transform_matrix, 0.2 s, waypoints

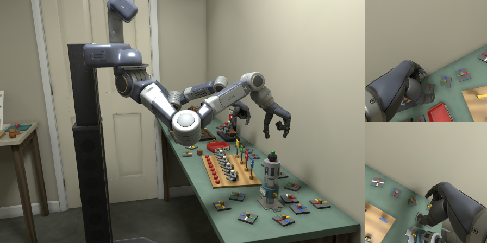R 611 -335 222, -1 0 -100, 100 -7 -1, 35, tips 15 12 124, 16 80 125, 6 44 75, -10 40 66, -21 39 60. L 639 89 156, -1 0 -100, -99 -13 1, 35, tips 15 -12 124, 16 -80 125, 6 -44 75, -10 -40 66, -21 -39 59. Base. Camera 57 -1332 566, 18 95 -25, 98 -19 -2
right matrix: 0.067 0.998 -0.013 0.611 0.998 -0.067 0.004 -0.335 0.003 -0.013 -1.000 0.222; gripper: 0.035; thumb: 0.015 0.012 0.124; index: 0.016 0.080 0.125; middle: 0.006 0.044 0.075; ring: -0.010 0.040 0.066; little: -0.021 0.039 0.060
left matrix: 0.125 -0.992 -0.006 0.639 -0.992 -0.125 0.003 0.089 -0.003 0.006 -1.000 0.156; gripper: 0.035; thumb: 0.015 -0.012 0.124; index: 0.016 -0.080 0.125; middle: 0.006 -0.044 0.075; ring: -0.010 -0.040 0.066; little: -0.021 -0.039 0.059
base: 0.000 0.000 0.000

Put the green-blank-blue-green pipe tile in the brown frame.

right matrix: 0.092 0.996 -0.001 0.644 0.996 -0.092 0.003 -0.345 0.003 -0.001 -1.000 0.157; gripper: 0.021; thumb: 0.015 0.022 0.124; index: 0.016 0.071 0.125
left matrix: 0.130 -0.992 0.002 0.659 -0.992 -0.130 0.001 0.077 -0.001 -0.002 -1.000 0.104; gripper: 0.021; thumb: 0.015 -0.022 0.124; index: 0.016 -0.072 0.125; middle: 0.006 -0.043 0.076; little: -0.022 -0.038 0.060
